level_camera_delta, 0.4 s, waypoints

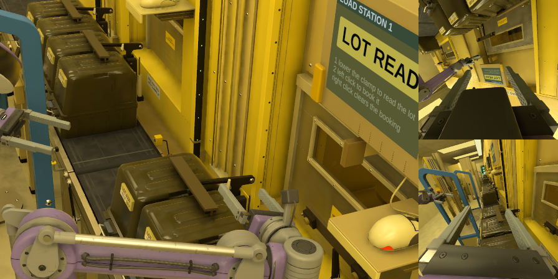R 106 763 1072, -35 7 93, 90 31 32, 80. L -309 795 1303, 97 9 -24, 26 -17 95, 80. Camera 1260, 3 51 86, 100 -5 0

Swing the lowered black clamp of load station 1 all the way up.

R500500500 L576528514545500523500
